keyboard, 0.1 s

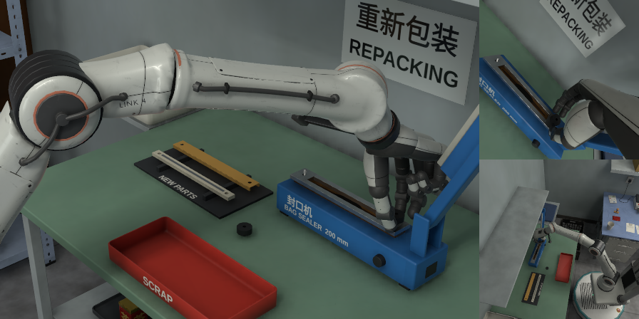R 265 692 1080, 13 99 -8, 64 -2 76, 33, tips 21 39 177, 34 94 178, 9 94 178, -14 57 94, -30 56 84. Base. Camera 791, 0 48 88, 100 0 0

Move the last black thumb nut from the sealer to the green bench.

-
